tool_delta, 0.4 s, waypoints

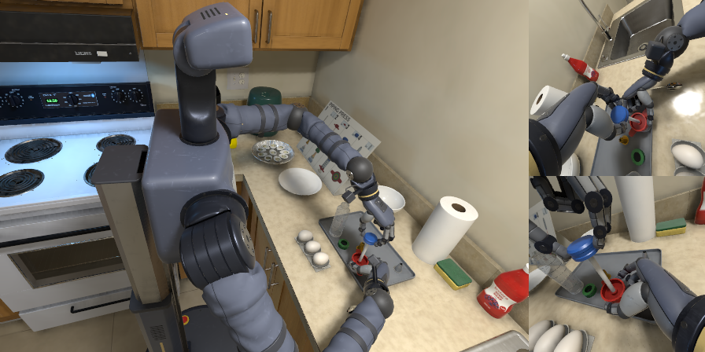R 386 759 565, -29 56 78, 94 0 35, 31, tips 16 15 125, 16 77 125, 6 45 63, -10 43 56, -22 42 51. L 382 641 568, 0 100 0, -79 -1 61, 32, tips 15 -24 124, 24 -70 125, 6 -71 125, -10 -42 56, -22 -42 51. Base. Camera 1719, 5 61 79, 100 -9 0

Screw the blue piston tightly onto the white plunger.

R498500501500500500485t500522496i501478495r500500500l501499501 L499499501500500571485t501483496i499509498m500509498r500498499l500500500 B500500500
